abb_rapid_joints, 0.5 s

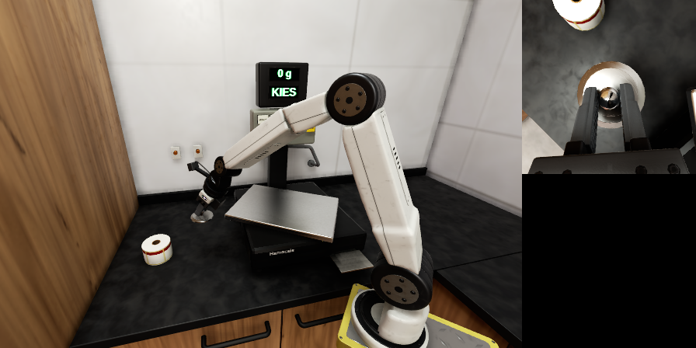R joints 4 18 109 16 21 157, 632 -16 204, 55 6 -83, 10 -99 -1, 19. Camera 159 401 573, 49 -78 -39, -85 -53 0
MoveAbsJ [3.8,18.0,108.6,16.3,20.7,156.7], vmax, fine, tool0;
g_MoveTo 19.0;

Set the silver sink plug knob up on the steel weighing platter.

MoveAbsJ [17.8,10.4,118.7,16.4,17.9,156.6], vmax, fine, tool0;
g_MoveTo 0.5;
